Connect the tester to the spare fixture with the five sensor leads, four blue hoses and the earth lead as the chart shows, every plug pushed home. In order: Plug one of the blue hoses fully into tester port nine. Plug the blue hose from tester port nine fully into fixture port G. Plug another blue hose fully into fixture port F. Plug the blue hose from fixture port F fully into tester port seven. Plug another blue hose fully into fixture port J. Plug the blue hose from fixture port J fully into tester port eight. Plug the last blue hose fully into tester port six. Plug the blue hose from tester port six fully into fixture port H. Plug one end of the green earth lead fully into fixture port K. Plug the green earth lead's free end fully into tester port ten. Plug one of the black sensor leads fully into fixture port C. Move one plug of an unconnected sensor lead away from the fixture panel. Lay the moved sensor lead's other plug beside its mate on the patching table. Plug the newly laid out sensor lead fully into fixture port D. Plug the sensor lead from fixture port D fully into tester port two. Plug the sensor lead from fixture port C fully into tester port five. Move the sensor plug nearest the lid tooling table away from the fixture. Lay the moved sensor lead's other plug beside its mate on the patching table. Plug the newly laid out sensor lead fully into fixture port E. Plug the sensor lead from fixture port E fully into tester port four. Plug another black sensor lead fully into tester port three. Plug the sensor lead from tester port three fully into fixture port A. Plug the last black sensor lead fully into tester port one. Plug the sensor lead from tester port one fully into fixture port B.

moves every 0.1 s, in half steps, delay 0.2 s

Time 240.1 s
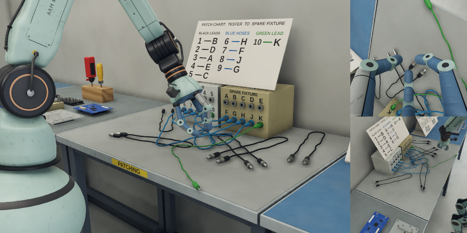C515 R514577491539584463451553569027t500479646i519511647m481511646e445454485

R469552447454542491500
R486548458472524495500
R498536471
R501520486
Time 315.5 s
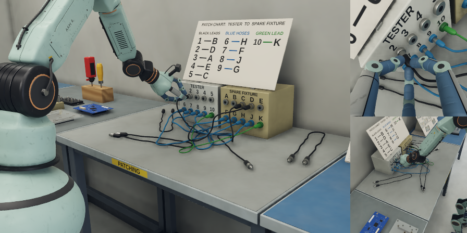C515 R504577602567559545471576442010t500483647i510506643m491507643e443474521

R490502492i503501501m497501501
R487496490i498499499m502499499
R485490488i496498499m504498499
R473476476
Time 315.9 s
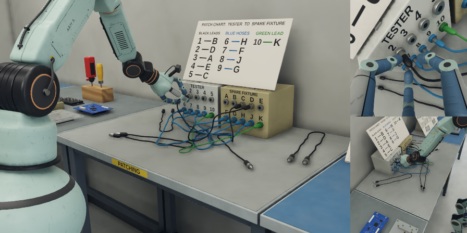C515 R504578601567559545471577443033t500479647i522513648m477513648e442473521

R465464458502504501500m502499500
R479464427502518501500
R501472399502534501500
R524484385504548501500
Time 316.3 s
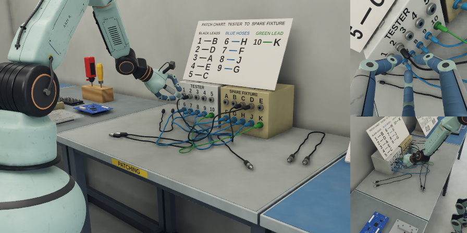C515 R498573596568559545471577443027t500479647i519511647m481511647e439468516

R539494382506560502500
R544498386504568500500
R545500389505574498500
R550504395506578496500
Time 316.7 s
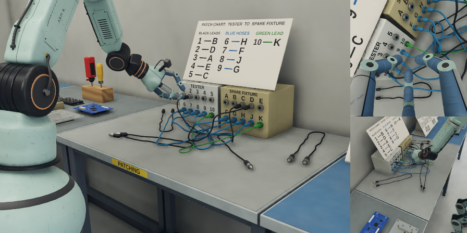C515 R502568572578558523453579459026t500479647i518511647m482511647e437461509

R552508404505578493500
R557514415505576493500
R561520425507576494500
R566526431508578495500
